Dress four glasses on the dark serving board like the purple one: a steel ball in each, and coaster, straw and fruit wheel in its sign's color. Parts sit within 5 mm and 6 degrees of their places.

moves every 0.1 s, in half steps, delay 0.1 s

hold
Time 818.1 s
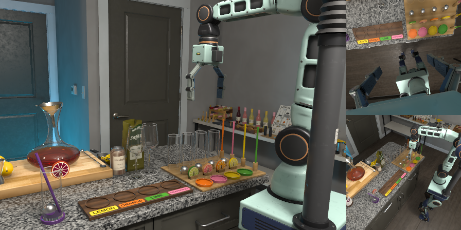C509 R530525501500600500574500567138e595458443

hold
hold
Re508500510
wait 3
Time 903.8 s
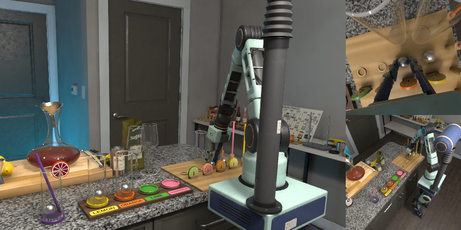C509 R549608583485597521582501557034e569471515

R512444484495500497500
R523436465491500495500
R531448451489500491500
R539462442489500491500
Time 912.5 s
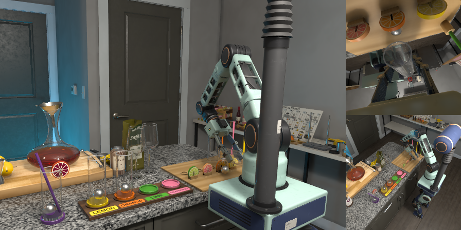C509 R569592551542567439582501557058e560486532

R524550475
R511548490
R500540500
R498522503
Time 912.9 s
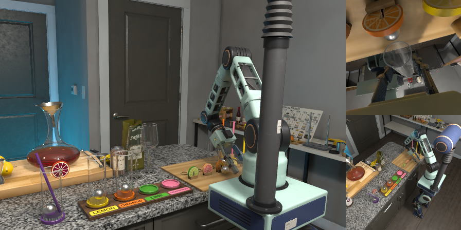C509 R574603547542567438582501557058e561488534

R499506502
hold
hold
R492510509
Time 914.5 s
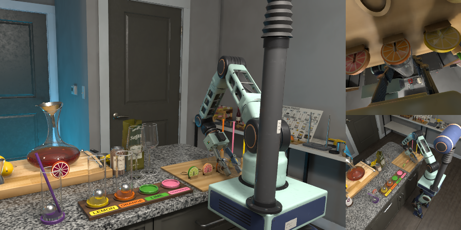C509 R568607555542567439582501557058e558497541

R501498498507500504500
R502496497512500507500
R503492495511500509500
R502492497508500507500
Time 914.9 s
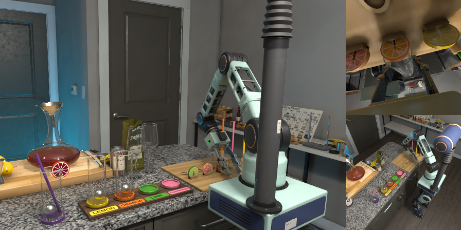C509 R568607555539572443582500557058e559493538

R501492498505500503500
R501490498503500502500
R502488497
R503486495502500501500
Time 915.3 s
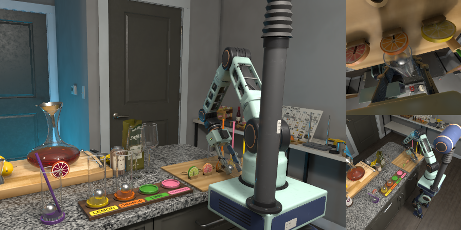C509 R569605554537575446582501557058e561489535

R502484497502500501500
R503480495502500504500
R499476490505500515500
R493470484510498527500
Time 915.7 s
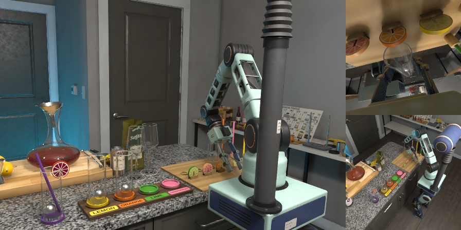C509 R569602553535578447582502557058e562485532

R488464477511496537500
R482462475511494544500
R477462477512490549500
R472464476512488549500
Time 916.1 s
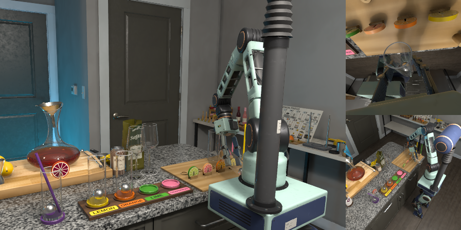C509 R566595549512589456576520561058e571473519

R468468476512486549500
R462472477512484547500
R457474479512484547500
R451478480512482547500
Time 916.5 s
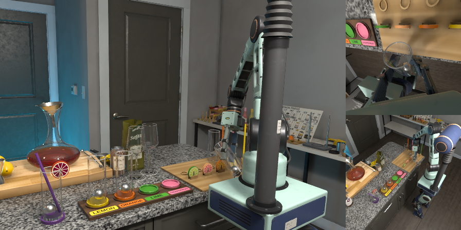C509 R559588543482592465558538572058e578465504

R449482481513480545500
R445486483512478542500
R441490486512478542500
R437492485512476542500e524508510
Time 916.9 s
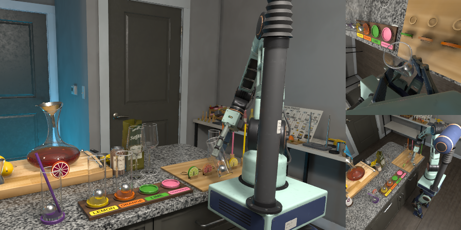C509 R547585539458585469532546583058e582463498

R434494486513476540500
R430496484514476539500
R430496484516478535500
R430496481517478534500
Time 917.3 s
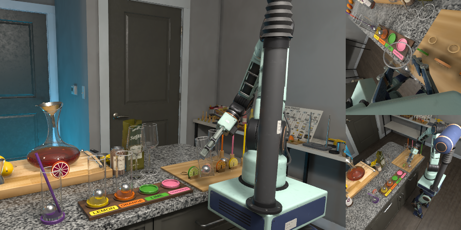C509 R532584536439573468503543590058e586465502

R427496478519476530500
R424496475519476527500
R421496472518478525500
R417498467519480523500
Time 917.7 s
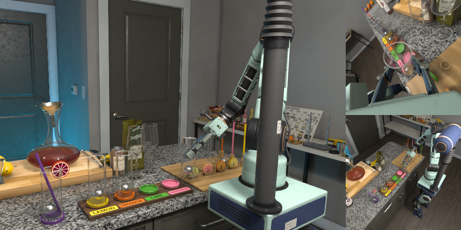C509 R516583531430563466480528594058e588468507

R416498461518482517500
R413498455516484512500
R414498453516486508500
R415500451516488505500
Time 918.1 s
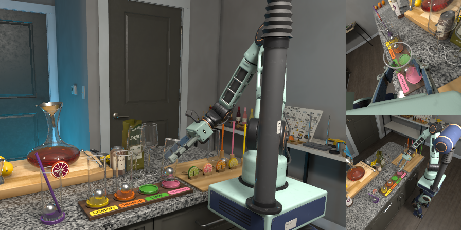C509 R498583522427559465465512593058e586470511

R426504456515490502500
R445508467513492498500
R470506480
R491502492503498499500
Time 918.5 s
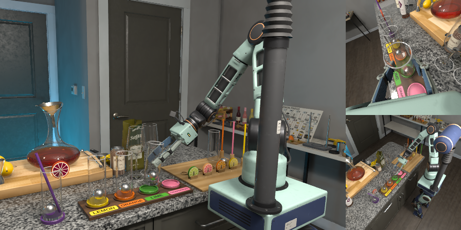C509 R484584514430563466458502591058e580470512

hold
hold
R497506498498500499500
R493514496499500497500
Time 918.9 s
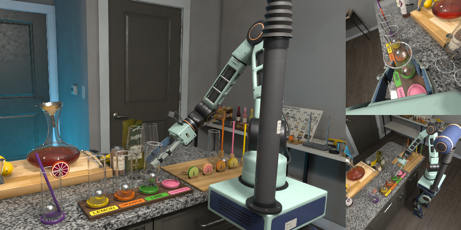C509 R484585513430563466458502591058e579470512

R495518497
R498516499
R498512499502502497500
R495506497504502493500
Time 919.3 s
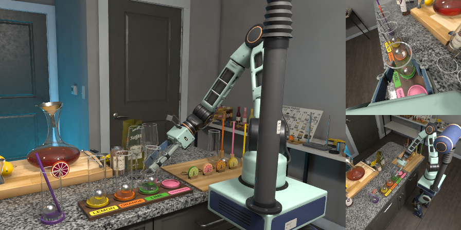C509 R483589513431564466458502591058e579472516

R492502493505500491500
R494502494507500492500
R495502497504500493500
R497502498503500495500
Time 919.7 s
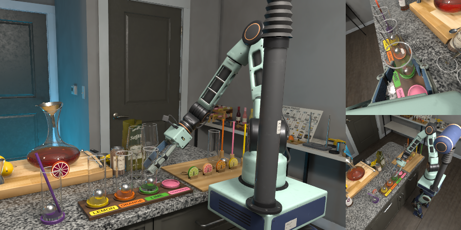C509 R482589511435569470459501591058e576470513

R497502498502500497500
R498502499502500497500
hold
hold
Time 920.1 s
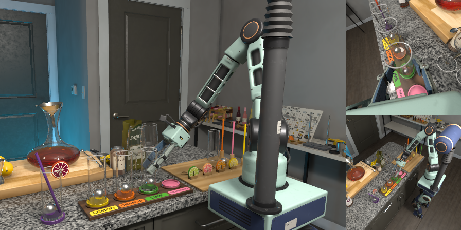C509 R481590511437572471459501591058e573469511

hold
R500504500500500500515
hold
hold
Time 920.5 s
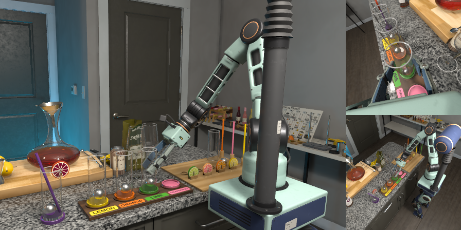C509 R481590511437572470459501591061e573469511

hold
hold
R500498500
hold
hold
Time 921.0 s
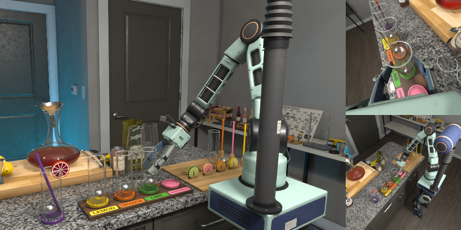C509 R481590511437572470459501591073e573469511

hold
R524474510
R549450523500502500500
R570448539499516495500
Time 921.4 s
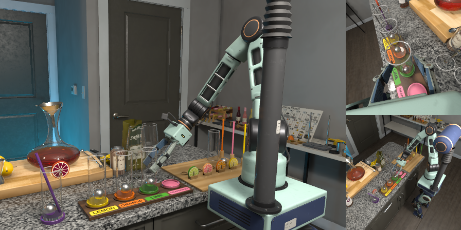C509 R484586513437572471459501591073e574467508

R576464552497528489500
R579486566495536485500
R583504575494542483500
R582514577494542483500
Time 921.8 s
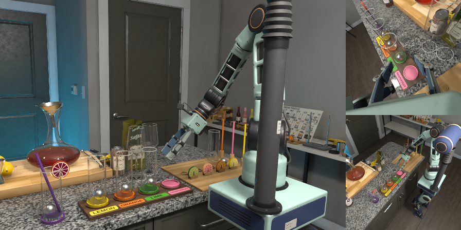C509 R500580525438577483480506598073e574460489

R583516580496542484500
R579516578496540484500
R579516578496540484500
R580516576496540484500
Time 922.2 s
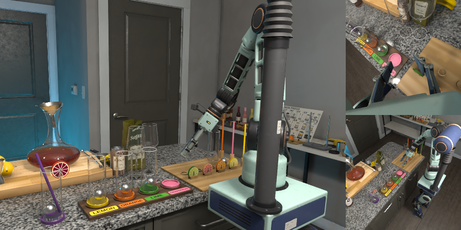C509 R518584542445583498511510599073e576460487

R582514577496542484500
R580514576496542484500
R582514577497542482500
R580516576497540482500
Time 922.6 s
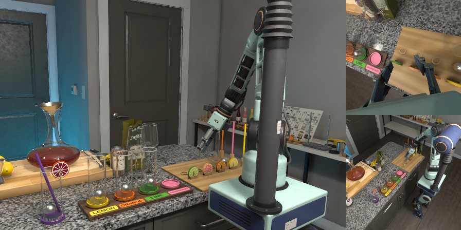C509 R535587559456589511542510590073e578461491

R579514575496540484500
R580514576496542484500
R582516577496542484500
R580518576496540484500
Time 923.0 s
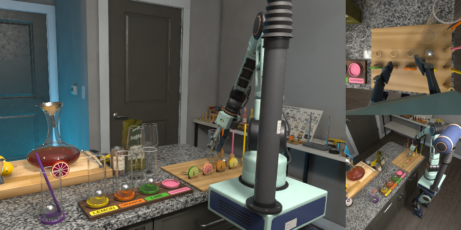C509 R552590576472594519568506573073e579463498

R574520572496536484500
R558534563499522490500
R533544546500508496500
R516532524
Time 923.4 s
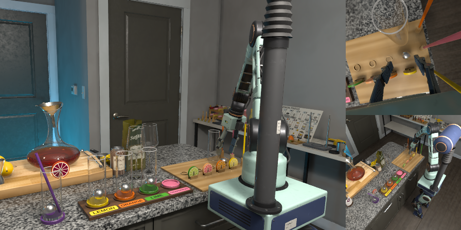C509 R566596590484597520582502557073e579468510

hold
hold
hold
R492524505500500500479
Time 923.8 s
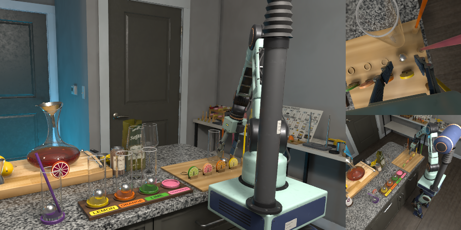C509 R567599592485597521582501557073e580471514

R487544511
R487548511
R493534508
R496516502
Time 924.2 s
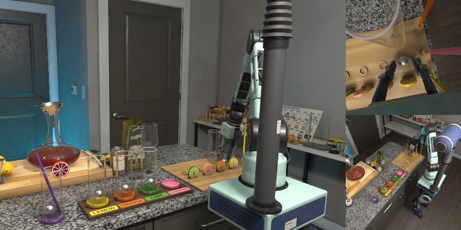C509 R565607594485597520582501557052e579474519

R499504502
hold
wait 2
R500500500500500500477
hold
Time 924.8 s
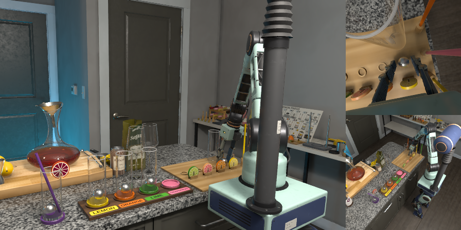C509 R565608594485597521582501557052e579475521

hold
hold
hold
hold
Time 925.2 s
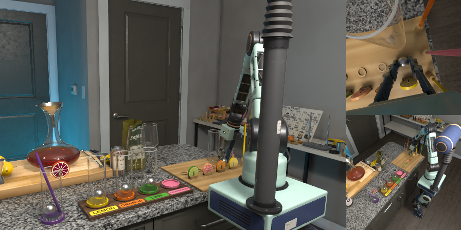C509 R565608594485597521582501557034e579475521

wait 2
R499474490
R498450476497500498500
R496444456494500494500
R495458441491500495500
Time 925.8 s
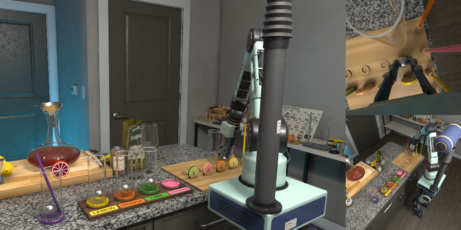C509 R565603592485597520582501557034e578472516

R494468431490500494500
R495472427488500493500
R493480426488500493500
R491492429488500493500
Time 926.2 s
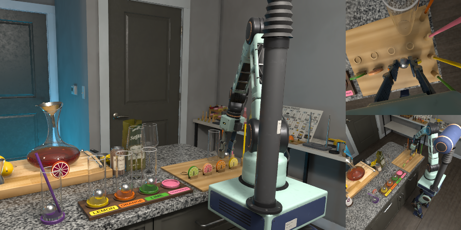C509 R564595578490599514582500557034e574465504

R489520440488500493500
R486546457488500493500
R489560479488498493500
R493558500490498494500
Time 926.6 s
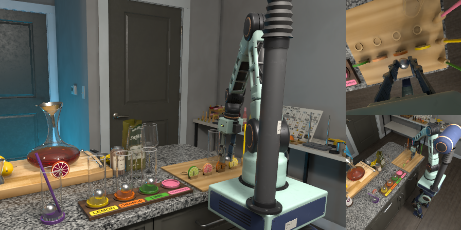C509 R562599565496600506582500557034e571464501

R494542506493500496500
R496526502497500498500
R499510502
hold
